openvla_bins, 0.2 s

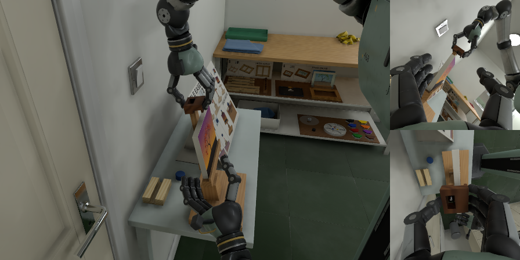R -2 -78 798, 21 84 51, 96 -7 -28, 46, tips 0 -32 145, 23 32 147, 0 32 147, -23 32 147. L 30 102 692, -28 -82 50, 71 -53 -47, 90, tips 0 55 145, 23 -53 147, 0 -53 147, -23 -52 147. Base. Camera 727, 0 -84 -54

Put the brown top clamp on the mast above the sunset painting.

129 131 130 128 128 128 63 128 128 128 128 128 128 128 128 128 128 128 128 128 128 128 128 128 128 183 128 128 128 128 128 128 128 128 128 128 128 128 128 128 128
